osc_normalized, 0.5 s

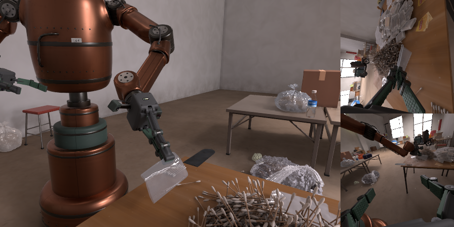R 393 -73 819, 28 91 -32, 96 -26 8, 138. L 846 377 715, 77 33 -54, -50 -21 -84, 1. Camera 1345 298 940, -96 17 -23, 17 99 1

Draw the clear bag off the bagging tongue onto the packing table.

[0.000, 0.000, 0.000, 0.000, 0.000, 0.000, -1.00, 0.034, -0.137, -0.261, 0.009, 0.000, -0.013, 0.99]
